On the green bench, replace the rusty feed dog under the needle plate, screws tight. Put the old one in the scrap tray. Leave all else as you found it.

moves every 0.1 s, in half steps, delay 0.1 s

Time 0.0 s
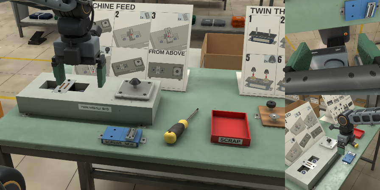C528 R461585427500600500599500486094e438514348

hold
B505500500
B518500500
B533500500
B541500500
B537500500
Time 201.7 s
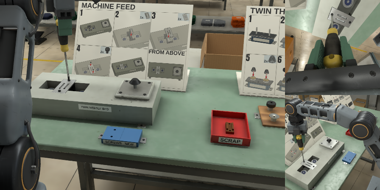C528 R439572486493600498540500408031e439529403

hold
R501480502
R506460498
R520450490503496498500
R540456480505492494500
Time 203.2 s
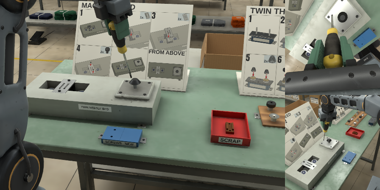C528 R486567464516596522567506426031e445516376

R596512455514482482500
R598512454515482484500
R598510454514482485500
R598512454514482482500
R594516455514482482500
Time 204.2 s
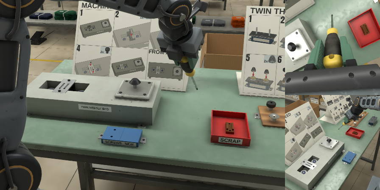C528 R530580443529582550586500450031e451515367

R502562499
R499550498
R499530498
hold
hold
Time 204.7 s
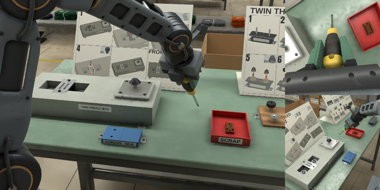C528 R530592442529582549587499450031e455517370

hold
R498506501
R499514498
R493520490495500504500
R487522480489500508500
R483530470480500513500
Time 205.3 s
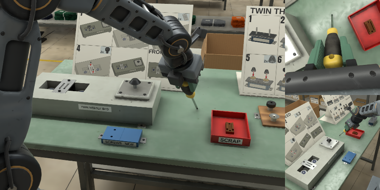C528 R530595441528583548587500450032e456517370

R480538467474500515500
R480542467472500516500
R480544467472500516500
R482546469470500517500
R484546472472500516500
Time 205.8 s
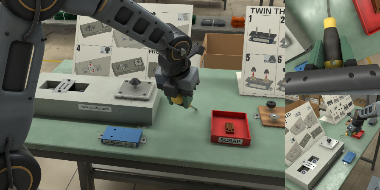C528 R525604433517594530587500450032e457518371

R486548475474500515500
R488548477474500515500
R487550480472500516500
R490550483475500516500
R493548488481500512500
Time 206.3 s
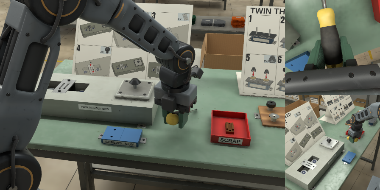C528 R521617427505600507587500450032e463521377

R496542491488500507500
R495524494
hold
hold
hold
R500504500
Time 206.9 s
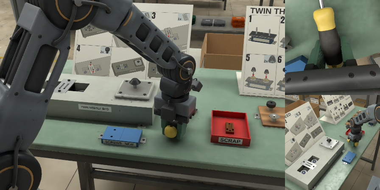C528 R520623425501600501586500450032e467524381

R500508500
R500512500
R500514500
R500514500
R500514500
R500512500
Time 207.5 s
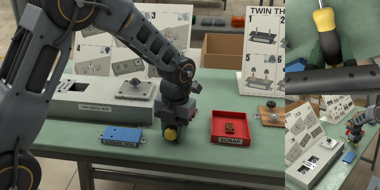C528 R520625425501600502587500450032e468525381

R500512500
R498512501
R500500500498500501500
hold
hold
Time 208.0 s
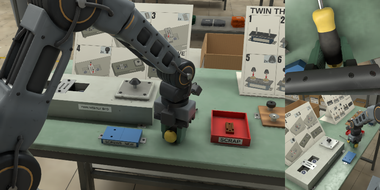C528 R520627425502600502586500450032e468525382

hold
hold
hold
R498500501497500502521
hold
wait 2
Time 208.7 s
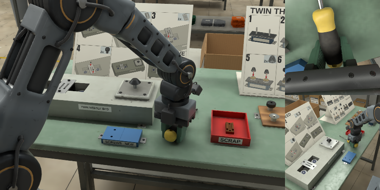C528 R520626426501600501586500450031e468525382

hold
hold
R500488500
R500468500
R500442500
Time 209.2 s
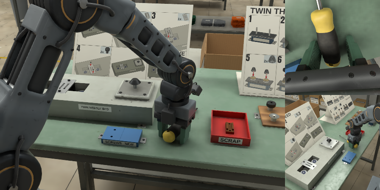C528 R520626426500600500586500450052e468525382

R500418500
R502404499
R502398499
R501410502
R501428502
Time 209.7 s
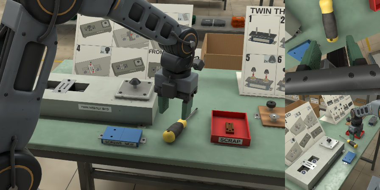C528 R520605425500600500587500450052e461520376

R501454502
R500480500
hold
hold
hold
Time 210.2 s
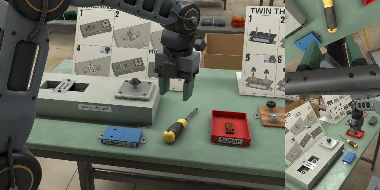C528 R520594425500600500586500450052e458519373

hold
hold
hold
hold
hold
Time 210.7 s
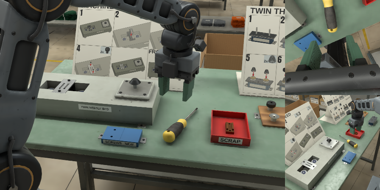C528 R520594425500600500586500450052e458519373

hold
hold
hold
hold
hold
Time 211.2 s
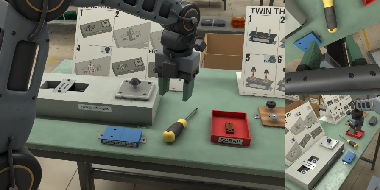C528 R520594425500600500586500450052e458519373

done
